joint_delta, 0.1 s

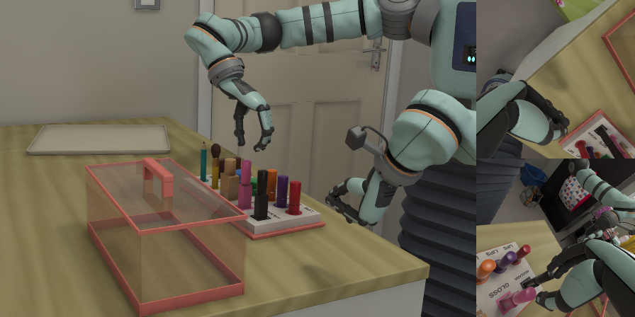R joints 55 66 -45 88 138 -90 -40, 489 -258 950, 0 0 -100, -5 100 0, 29, tips 12 18 105, 21 60 105, 5 60 105. L joints 56 13 -23 64 103 -109 151, 540 -35 916, -18 -95 -25, -2 -25 97, 0, tips 10 -33 104, 18 -38 104, 3 -42 105. Torso joints 262. Base. Camera 1196 425 1195, -68 -68 -27, -72 70 4

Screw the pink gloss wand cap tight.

R523481490460548416448501t500500500i500500500m500501500 L500500500499500500500500t501497499i500498500m500501499 B500500500
